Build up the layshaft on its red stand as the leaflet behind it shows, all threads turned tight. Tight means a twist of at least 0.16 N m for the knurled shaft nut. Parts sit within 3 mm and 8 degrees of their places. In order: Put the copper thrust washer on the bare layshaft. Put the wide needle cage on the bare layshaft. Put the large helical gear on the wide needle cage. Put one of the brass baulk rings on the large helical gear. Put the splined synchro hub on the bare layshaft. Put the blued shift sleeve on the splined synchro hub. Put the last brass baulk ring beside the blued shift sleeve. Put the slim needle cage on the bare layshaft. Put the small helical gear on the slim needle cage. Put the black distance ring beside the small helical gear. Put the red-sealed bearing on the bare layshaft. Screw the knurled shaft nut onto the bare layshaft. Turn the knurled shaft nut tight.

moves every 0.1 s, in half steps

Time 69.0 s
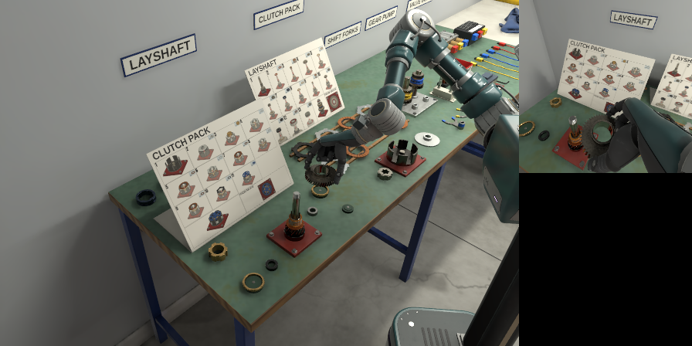C539 R538688482470588464422499562055t515499624i515594625m506545563r490543556l478541551e605620555

R452494461500462500500e487520502
R454498460500462500500e484522499
R454502462497462501500e480524496
R455502462497464501500
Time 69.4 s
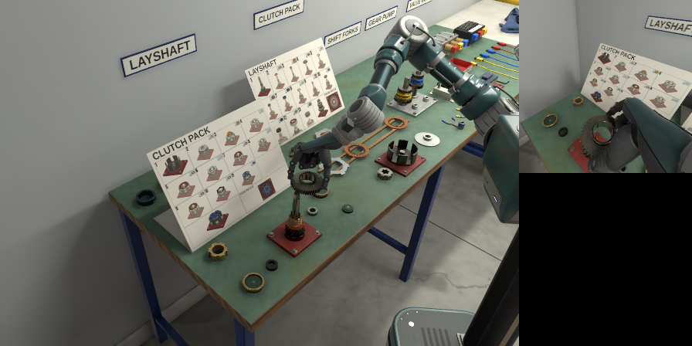C539 R527689474482588457407499538055t515499624i515594625m506545563r490543556l478541551e602624555

R466502470499470502500
R478500478499478502500
R491498489498488499500
hold
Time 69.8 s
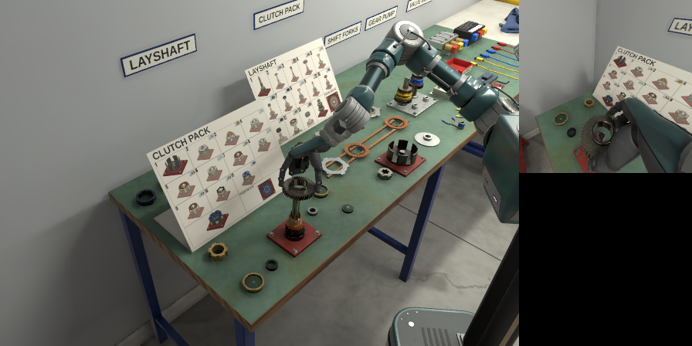C539 R523689471488588454403500525055t515499624i515594625m506545563r490543556l478541551e599627554

hold
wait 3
R503498497t504527500i501474500
hold
R503498497
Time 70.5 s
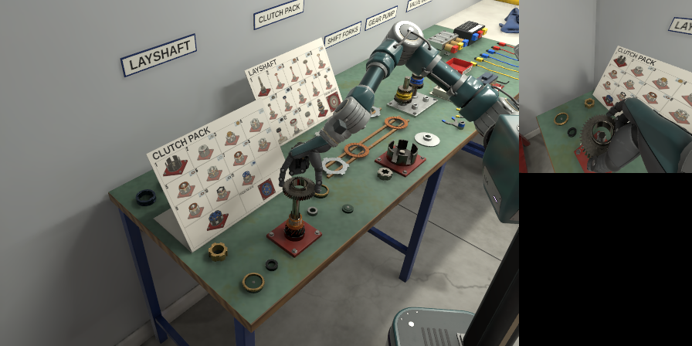C539 R523689470488588454403500525055t516499625i514594625m506545563r490543556l478541551e599627554

hold
Rt501527499
hold
R501502498
R494514500502500501500
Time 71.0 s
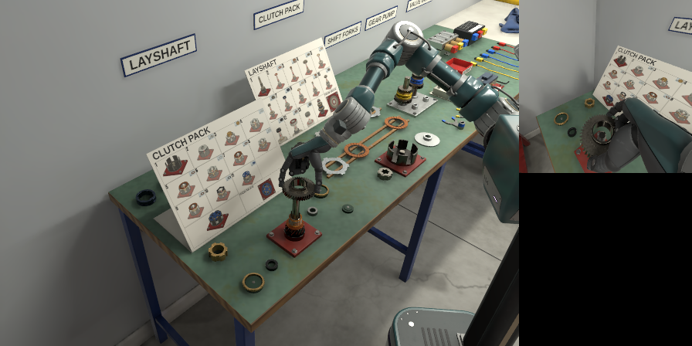C539 R523690470488588454403500525055t516500624i514594625m506545563r490543556l478541551e599627554

R494526500
R496534499t500526500i502473500
R501544498
R503558499
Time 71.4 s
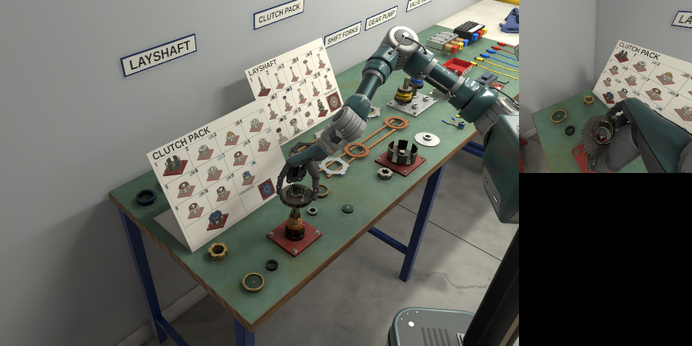C539 R522698471488588455403500525055t515499624i514594625m506545563r490543556l478541551e596632553

R503566499e482534496
R503564499e483534494
R503550499e485532495
R503536499e490526499
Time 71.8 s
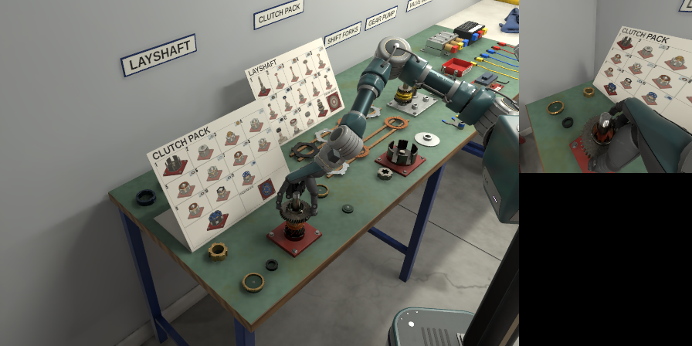C539 R522711471488588455403500525055t515499624i514594625m506545563r490543556l478541551e593639552

R503526499e490522497
R503528499e490522497
R503526499e492520498
R503522499e494516498
